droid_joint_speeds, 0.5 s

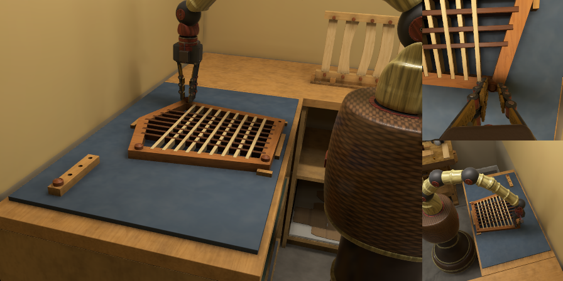R joints 17 43 27 63 -1 47 -111, 710 -213 67, 0 -1 -100, 100 7 0, 21. Torso joints 249. Base. Camera 181 1062 537, 29 -86 -42, -94 -34 4

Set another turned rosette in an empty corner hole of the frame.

[0.00, 0.02, 0.01, -0.01, 0.00, -0.01, 0.00, 1.00, 0.000, 0.000, 0.000, 0.000]
